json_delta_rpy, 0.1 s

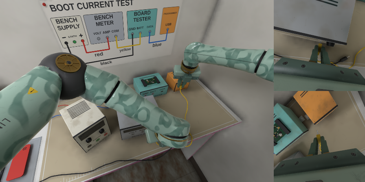R 601 -280 930, 16 -4 -99, -18 -98 1, 11. L 375 -104 872, 40 7 -92, 17 -99 -1, 11. Base. Head -5 46. Camera 145 -7 1378, 69 -6 -72, -9 -100 0

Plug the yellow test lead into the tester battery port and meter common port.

{"right": {"position": {"x": -6.0, "y": 17.7, "z": -2.1}, "rotation": {"roll": 0.2, "pitch": -0.1, "yaw": 3.5}, "grip": 0.00}, "left": {"grip": 0.00}}
